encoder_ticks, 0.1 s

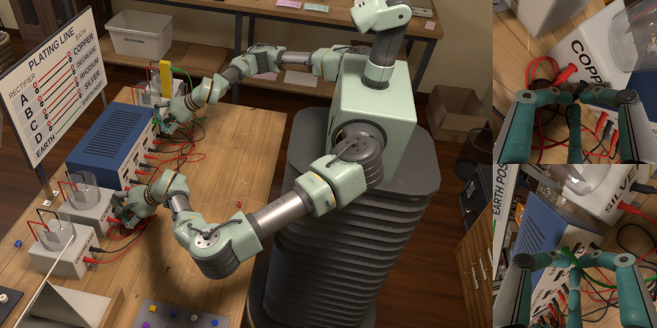R joints 71 29 -81 101 56 -94 -76, 654 -118 964, 73 -2 -68, -68 1 -73, 12, tips 0 -15 132, 12 7 132, -12 7 132. L joints 68 43 -89 97 46 -64 -93, 654 222 886, 70 -6 -71, 70 -6 71, 12, tips 0 15 132, 11 -6 131, -12 -6 132. Torso joints 407. Base. Camera 193 903 1829, 11 -71 -69, -98 -20 6
2851,2377,1123,3202,2681,980,1183,12,0,-15,132,12,7,132,-12,7,132,2820,2534,1034,3151,2575,1318,992,12,0,15,132,11,-6,131,-12,-6,132,407,0,0,2048

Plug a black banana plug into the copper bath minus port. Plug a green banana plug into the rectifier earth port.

2855,2387,1125,3237,2699,947,1206,24,0,-20,133,17,10,133,-17,10,133,2825,2551,1036,3192,2584,1291,1008,26,0,20,133,20,-11,133,-18,-11,133,407,0,0,2048
